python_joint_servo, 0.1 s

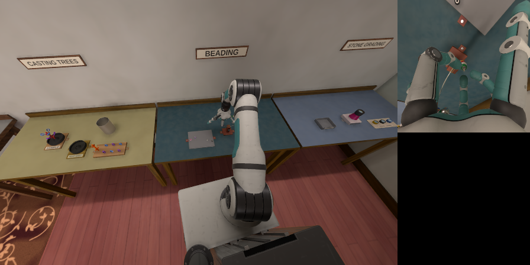R joints 17 62 76 0 42 8, 664 -189 932, 0 0 -100, 90 -43 0, 25, tips 0 -20 133, 107 -34 135, 12 17 133, -12 17 132, -113 -36 129. Torso joints 863. Camera 15 168 1799, 56 -14 -81, -24 -97 0
arm.servo_j([0.303, 1.086, 1.325, -0.004, 0.726, 0.142])
arm.gripper.move(0.025)
arm.move_thumb(0.000, -0.020, 0.133)
arm.move_index(0.107, -0.034, 0.135)
arm.move_middle(0.012, 0.017, 0.133)
arm.move_ring(-0.012, 0.017, 0.132)
arm.move_little(-0.113, -0.036, 0.129)
torso.move(0.863)

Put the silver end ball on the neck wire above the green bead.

arm.servo_j([0.280, 1.029, 1.392, -0.004, 0.715, 0.165])
arm.move_index(0.111, -0.036, 0.131)
arm.move_middle(0.013, 0.017, 0.132)
arm.move_ring(-0.012, 0.016, 0.133)
arm.move_little(-0.112, -0.036, 0.130)
